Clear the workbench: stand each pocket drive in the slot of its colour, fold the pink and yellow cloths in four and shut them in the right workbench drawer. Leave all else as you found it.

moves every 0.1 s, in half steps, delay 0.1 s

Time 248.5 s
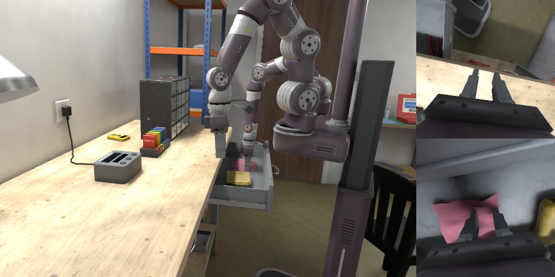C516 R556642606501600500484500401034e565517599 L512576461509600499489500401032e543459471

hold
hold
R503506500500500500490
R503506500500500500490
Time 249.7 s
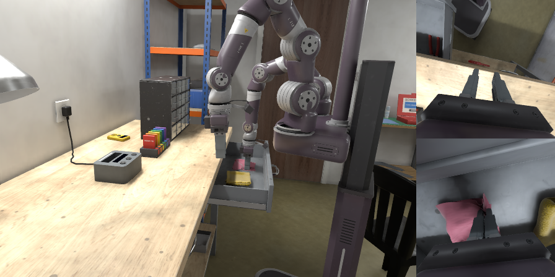C516 R556642606500600501484501401006e566517599 L512576461509600499489500401032e543459471

hold
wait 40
R504500498
R506494500
R513488504
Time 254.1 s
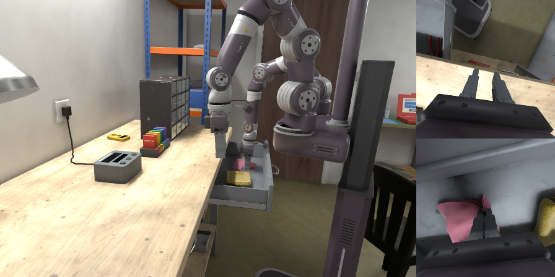C516 R556642606500600501484501401005e566517599 L512576461509600499489500401032e543459471

R522486509
R529492510
R529500510
R520504508
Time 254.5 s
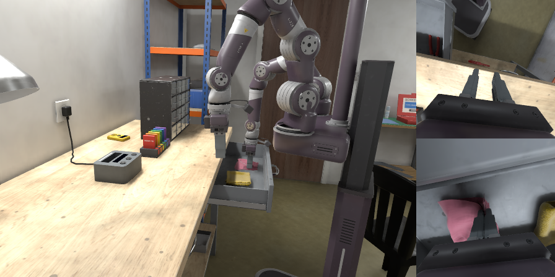C516 R560640607500600501484501401005e569515600 L512576462509600499489500401032e543459471

R512504505
hold
hold
hold
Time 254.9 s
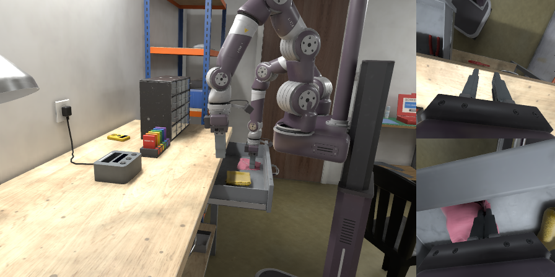C516 R562641609500600501484501401005e571515602 L512576462509600499489500401032e543459471

hold
R501506501
R501512501
hold
R501504499
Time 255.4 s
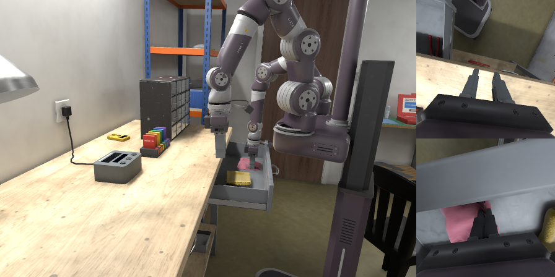C516 R562642609500600501484501401005e571517602 L512576462509600499489500401032e543459471

hold
hold
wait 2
R503504500500500500531
hold
